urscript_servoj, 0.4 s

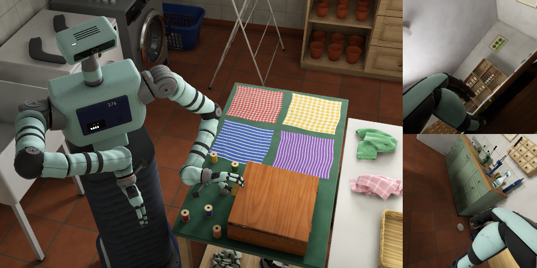R joints 103 33 -99 117 -150 90 -91, 404 4 270, 0 0 -100, 100 0 0, 81, tips 13 -10 103, 18 89 104, 3 90 105. L joints -3 44 -45 108 -17 -126 151, 341 409 126, 48 67 -57, -33 -47 -82, 38, tips 13 -13 105, 18 -64 106, 4 -64 105. Torso joints 366. Base. Camera 1386 -110 1550, -68 25 -69, 39 92 -5
servoj([1.7956, 0.5690, -1.7279, 2.0483, -2.6226, 1.5673, -1.5835]) # right
rq_move(0) # right
set_thumb([0.013, -0.010, 0.103]) # right
set_index([0.018, 0.089, 0.104]) # right
set_middle([0.003, 0.090, 0.105]) # right
servoj([-0.0440, 0.7722, -0.7857, 1.8904, -0.2960, -2.1952, 2.6347]) # left
rq_move(135) # left
set_thumb([0.013, -0.013, 0.105]) # left
set_index([0.018, -0.064, 0.106]) # left
set_middle([0.004, -0.064, 0.105]) # left
set_torso([0.366])
set_base([0.000, 0.000, 0.0000])

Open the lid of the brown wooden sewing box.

servoj([1.7953, 0.5683, -1.7279, 2.0472, -2.6223, 1.5670, -1.5839]) # right
servoj([-0.0468, 0.7817, -0.7761, 1.9115, -0.2911, -2.1959, 2.6215]) # left
rq_move(147) # left
set_thumb([0.013, -0.017, 0.104]) # left
set_base([0.000, 0.000, 0.0001])
